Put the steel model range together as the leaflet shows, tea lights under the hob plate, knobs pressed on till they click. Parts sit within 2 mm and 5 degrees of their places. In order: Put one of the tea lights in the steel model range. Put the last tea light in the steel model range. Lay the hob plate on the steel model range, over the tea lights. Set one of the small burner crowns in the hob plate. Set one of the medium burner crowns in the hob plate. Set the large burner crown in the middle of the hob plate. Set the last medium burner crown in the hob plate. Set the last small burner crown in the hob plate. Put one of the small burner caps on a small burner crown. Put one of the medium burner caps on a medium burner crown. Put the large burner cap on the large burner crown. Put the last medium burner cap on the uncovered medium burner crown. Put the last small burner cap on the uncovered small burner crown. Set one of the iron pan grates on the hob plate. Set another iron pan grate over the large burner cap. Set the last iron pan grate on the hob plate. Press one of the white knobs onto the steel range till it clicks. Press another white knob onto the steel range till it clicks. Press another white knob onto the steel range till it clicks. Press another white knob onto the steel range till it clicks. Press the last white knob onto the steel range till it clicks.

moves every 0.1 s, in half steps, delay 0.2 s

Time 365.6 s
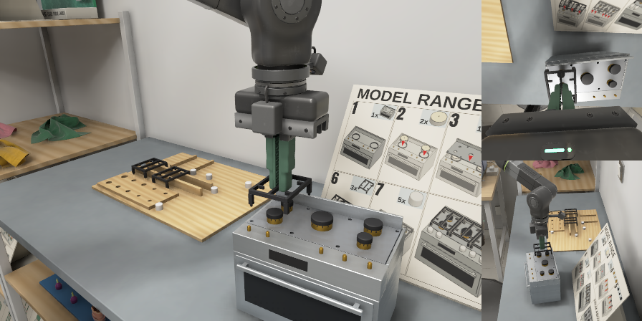C521 R511558367500600500583500444003e432450363

R498518499
R498514499
R498508499
R497506500
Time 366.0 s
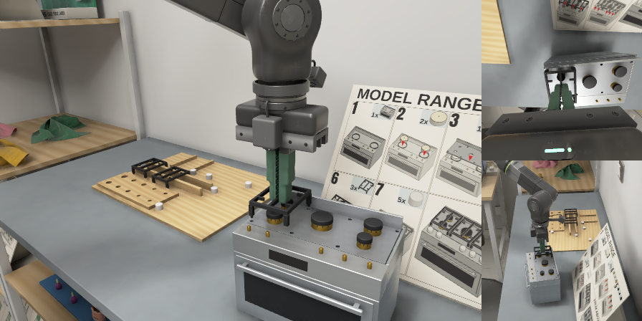C521 R511562367499600500583500444003e434451363

R497504500
R498506499
hold
hold
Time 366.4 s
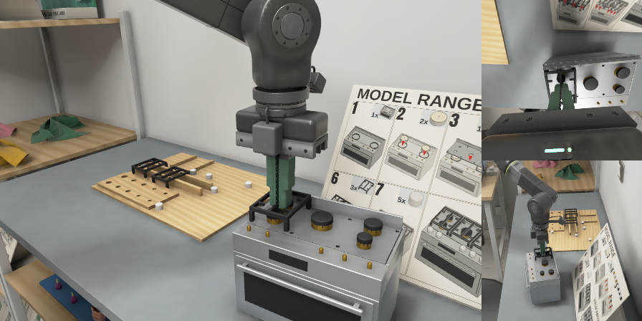C521 R511564367500600500583500444003e435452364

R497498500
hold
hold
hold
R498498499500500500510
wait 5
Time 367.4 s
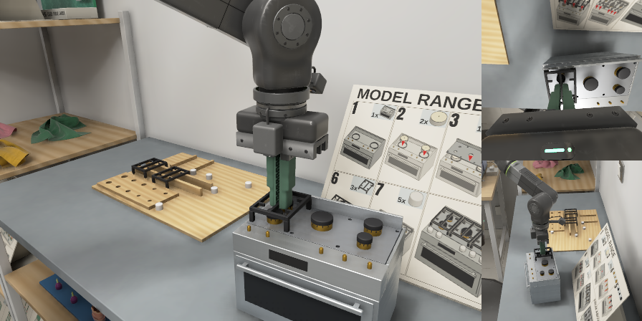C521 R511564367499600500583500444012e435452364

R497494500
R496480499
R491470511
R474472539
R458480567501500498503
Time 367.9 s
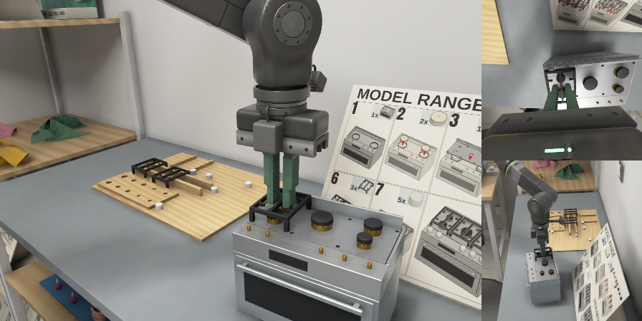C521 R511563367499600500583500444013e434452363

R447488586
R443492593500502500500
R442498595
R442498595500504500500
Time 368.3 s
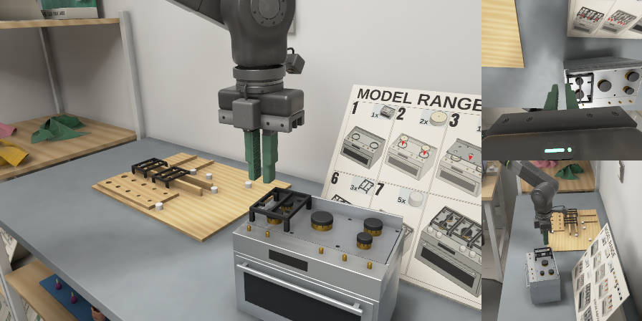C521 R505558377500600500583500444013e427447368

R442498595500504500500
R442498595500504500500
R442498595502504501500
R442498595502504501500
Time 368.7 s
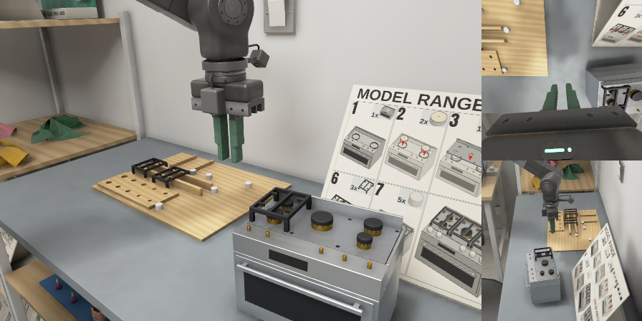C521 R492558400500600499581499442016e419445377

R442498595503504500500
R442502595501504498500
R443504593500504500500
R443508593502504501500
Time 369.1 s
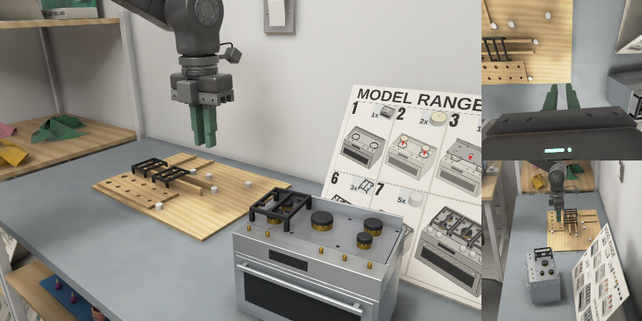C521 R480558421500600500579500439016e413445386

R443514593502504501500
R443522591500504500500
R446530590500504500500
R448542585502504501500
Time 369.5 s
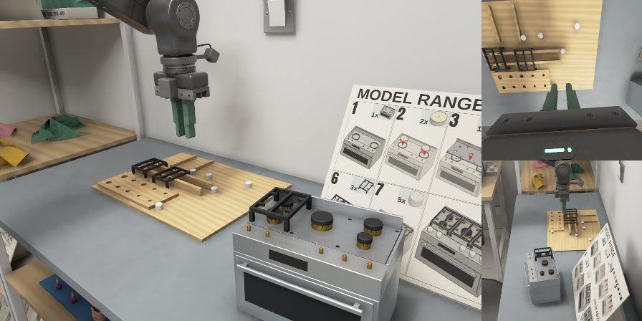C521 R469559439500600500578500437016e408447395

R453556579
R461570564503502500500
R475578542
R486572519
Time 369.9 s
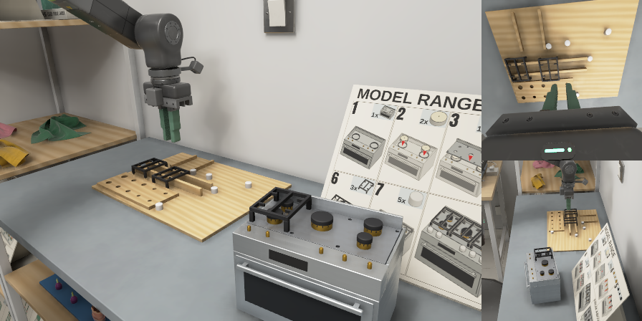C521 R457569460500600499576500435016e405454408

R495552506
R497532500
R498514499500500500500
hold
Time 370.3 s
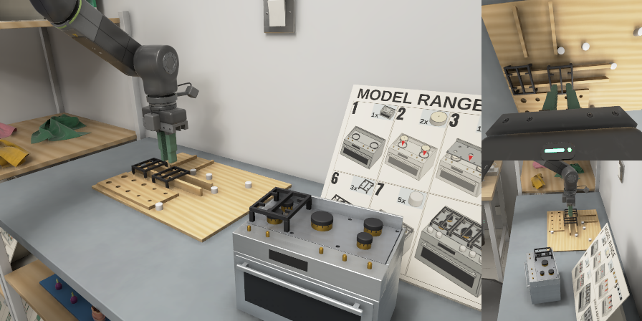C521 R453584466500600500575500434016e406462416

hold
R498504499
R500514500
R500522500
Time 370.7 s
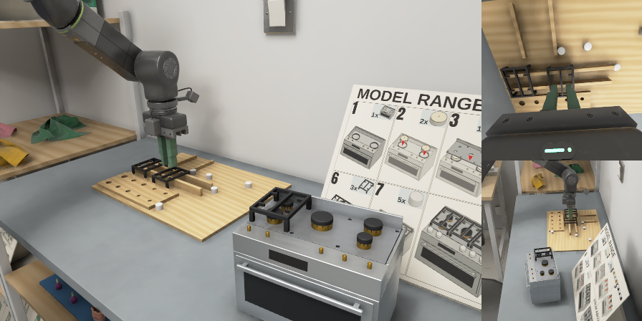C521 R453586466500600500575500434016e407464417

R500526500
R498522499
R498514499
R498506499
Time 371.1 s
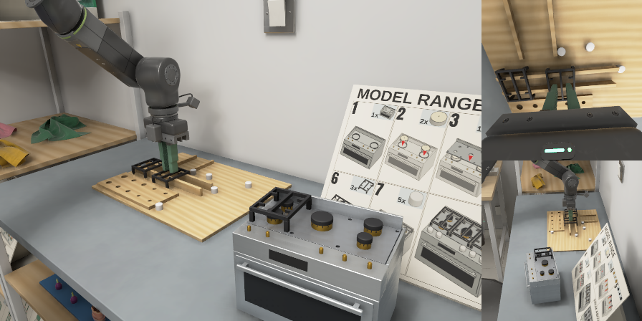C521 R453590466500600500575500434016e408466419

R498502499
hold
R498500499500500500484
hold
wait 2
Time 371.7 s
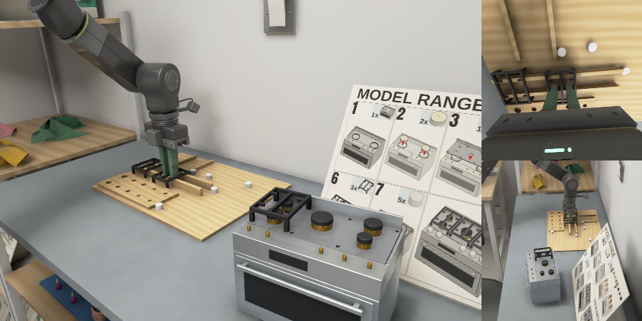C521 R453593466500600500575500434016e408467420

hold
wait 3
R498486499
R500468497
R501442496
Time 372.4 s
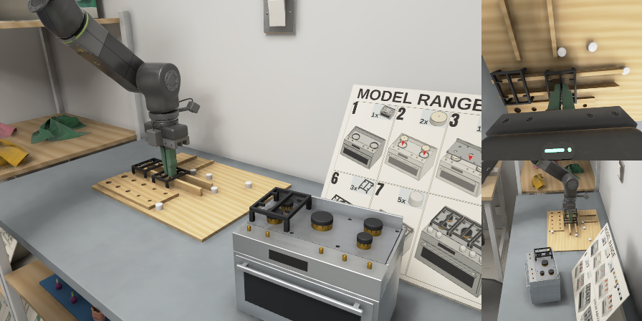C521 R453593466500600500575500434003e408467420

R504422490
R511408478
R521406463500498500500
R536414446
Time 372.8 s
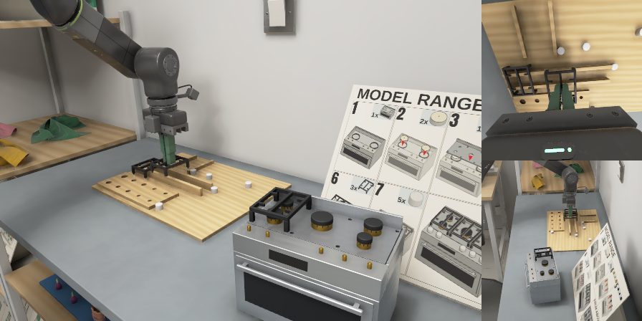C521 R453582466500600500575500434003e406461415

R542428433500496500500
R548442423
R552452418498496499500
R555464415
